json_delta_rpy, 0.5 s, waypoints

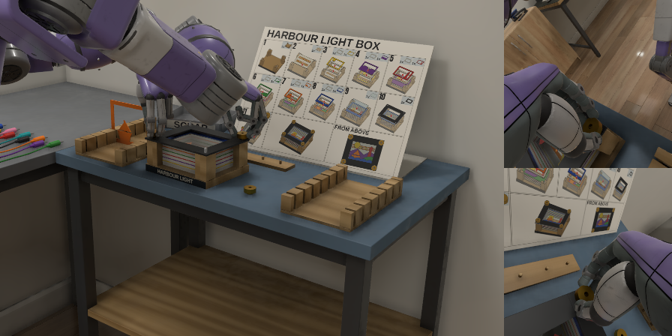R 593 -73 90, 0 0 -100, 63 -77 1, 16, tips 16 32 123, 24 63 124, 6 63 124, -10 40 64. L 481 75 90, 1 -1 -100, 48 87 0, 16, tips 16 -31 124, 24 -62 125, 6 -63 125, -10 -40 64. Base. Camera -519 -898 503, 77 55 -34, 59 -81 2

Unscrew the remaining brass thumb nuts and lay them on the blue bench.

{"right": {"position": {"x": 1.0, "y": -0.2, "z": 1.0}, "rotation": {"roll": 0.2, "pitch": 0.4, "yaw": 25.2}, "grip": 0.01, "thumb": {"thumb_x": 2.7, "thumb_y": 26.8, "thumb_z": -10.7}, "index": {"index_x": -2.1, "index_y": -14.1, "index_z": -4.8}, "middle": {"middle_x": -1.0, "middle_y": -13.0, "middle_z": -5.0}, "ring": {"ring_x": 0.0, "ring_y": 0.0, "ring_z": -5.6}}, "left": {"position": {"x": 0.1, "y": 0.2, "z": 1.0}, "rotation": {"roll": 0.1, "pitch": 0.1, "yaw": 25.7}, "grip": 0.00, "thumb": {"thumb_x": 1.8, "thumb_y": -18.5, "thumb_z": -6.4}, "index": {"index_x": -2.0, "index_y": 12.0, "index_z": -4.0}, "middle": {"middle_x": -0.9, "middle_y": 9.6, "middle_z": -3.6}, "ring": {"ring_x": 0.0, "ring_y": -1.0, "ring_z": -5.5}}}
